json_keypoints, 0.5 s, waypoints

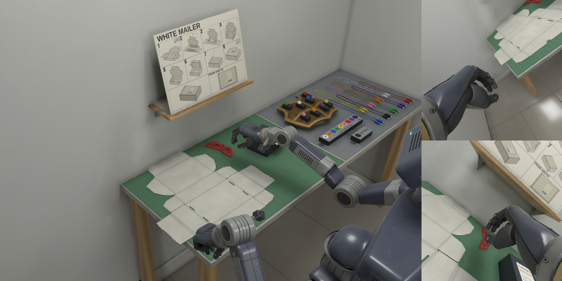R 811 -73 896, 52 13 -85, 82 22 53, 11, tips 15 34 124, 23 60 125, 6 60 125, -10 40 66, -22 39 60. L 398 384 946, 2 -1 -100, -100 0 -2, 11, tips 15 -34 125, 24 -60 125, 6 -60 125, -10 -40 66, -21 -39 60. Base. Camera -263 921 1952, 64 -51 -58, -62 -78 1
{"right": {"points": [749.2, -89.4, 997.5, 798.5, -76.7, 887.8, 823.5, -69.9, 904.1], "thumb": [15.1, 34.0, 124.4], "index": [23.5, 59.7, 125.4], "middle": [6.0, 59.6, 125.1], "ring": [-10.0, 40.1, 66.4], "little": [-21.5, 39.2, 59.9]}, "left": {"points": [395.8, 385.5, 1065.6, 382.8, 384.5, 945.3, 413.6, 384.4, 945.9], "thumb": [15.1, -33.9, 124.7], "index": [23.7, -59.5, 125.4], "middle": [6.1, -59.8, 125.1], "ring": [-10.0, -40.0, 65.6], "little": [-21.5, -38.7, 59.6]}, "base": [0.0, 0.0, 0.000]}

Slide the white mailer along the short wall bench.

{"right": {"points": [749.4, -89.3, 997.4, 798.7, -76.6, 887.6, 823.7, -69.8, 903.9], "thumb": [14.7, 34.0, 124.3], "index": [23.5, 59.8, 125.4], "middle": [6.0, 58.9, 124.9], "ring": [-10.1, 40.3, 65.8], "little": [-20.9, 39.2, 59.2]}, "left": {"points": [522.7, 404.5, 1105.1, 552.2, 394.4, 988.3, 580.7, 393.6, 999.6], "thumb": [15.2, -34.0, 124.7], "index": [23.3, -59.6, 125.5], "middle": [6.8, -59.1, 125.6], "ring": [-10.1, -40.3, 66.3], "little": [-21.2, -38.6, 59.6]}}
